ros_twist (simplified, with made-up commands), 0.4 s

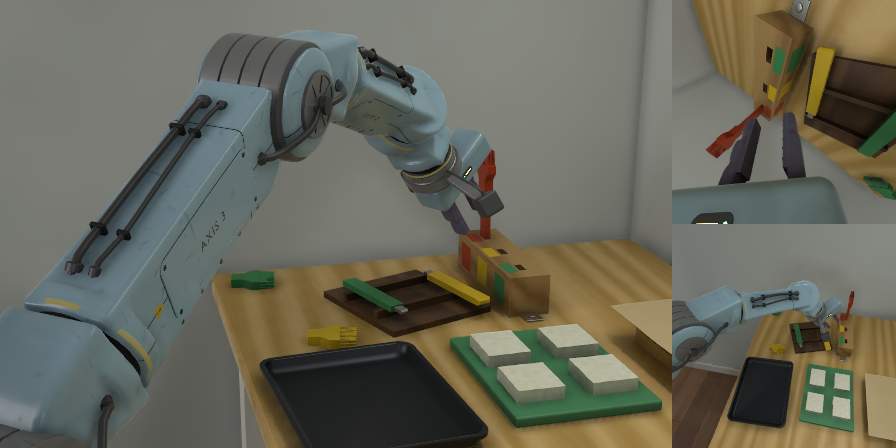R 839 -85 113, 55 -22 -80, -74 32 -60, 27. Camera -421 -431 528, 88 36 -31, 37 -93 -1

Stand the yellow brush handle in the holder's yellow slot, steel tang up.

twist: {linear: {x: 0.001, y: 0.004, z: 0.000}, angular: {x: 1.38, y: -0.26, z: -1.43}}
gripper: {position: 0.027}
